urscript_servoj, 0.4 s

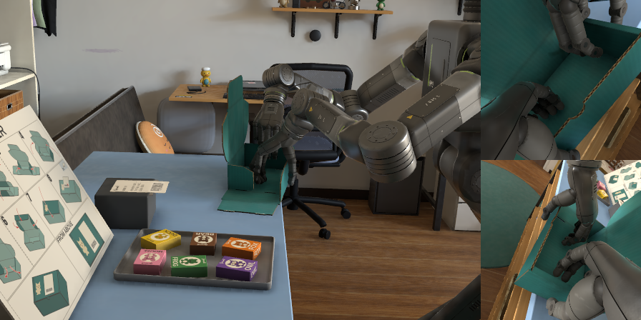R joints 43 27 -34 94 69 -86 -36, 465 -109 911, -2 1 -100, 24 97 0, 31, tips 15 24 124, 24 70 125, 6 70 125, -10 40 68, -22 39 59. L joints 57 29 -69 105 41 -75 42, 459 36 881, -8 4 -100, -89 44 9, 62, tips 15 -8 124, 21 -85 125, 4 -85 125, -12 -86 122, -27 -85 110. Torso joints 325. Base. Camera 517 1486 1341, 2 -96 -27, -100 -3 3
servoj([0.7432, 0.4643, -0.5901, 1.6448, 1.2055, -1.4979, -0.6267]) # right
rq_move(173) # right
set_thumb([0.015, 0.024, 0.124]) # right
set_index([0.024, 0.070, 0.125]) # right
set_middle([0.006, 0.070, 0.125]) # right
set_ring([-0.010, 0.040, 0.068]) # right
set_little([-0.022, 0.039, 0.059]) # right
servoj([0.9874, 0.5099, -1.2088, 1.8258, 0.7155, -1.3011, 0.7416]) # left
rq_move(90) # left
set_thumb([0.015, -0.008, 0.124]) # left
set_index([0.021, -0.085, 0.125]) # left
set_middle([0.004, -0.085, 0.125]) # left
set_ring([-0.012, -0.086, 0.122]) # left
set_little([-0.027, -0.085, 0.110]) # left
set_torso([0.325])
set_base([0.000, 0.000, 0.0000])

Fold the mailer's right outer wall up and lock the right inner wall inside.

servoj([0.7441, 0.4642, -0.5897, 1.6438, 1.2061, -1.4984, -0.6278]) # right
rq_move(172) # right
set_ring([-0.010, 0.040, 0.067]) # right
set_little([-0.022, 0.039, 0.058]) # right
servoj([1.0021, 0.5088, -1.2061, 1.8235, 0.7524, -1.3330, 0.7285]) # left
rq_move(52) # left
set_thumb([0.015, -0.002, 0.124]) # left
set_index([0.021, -0.094, 0.125]) # left
set_middle([0.004, -0.095, 0.125]) # left
set_ring([-0.012, -0.092, 0.122]) # left
set_little([-0.027, -0.092, 0.108]) # left
set_base([0.000, 0.000, -0.0001])
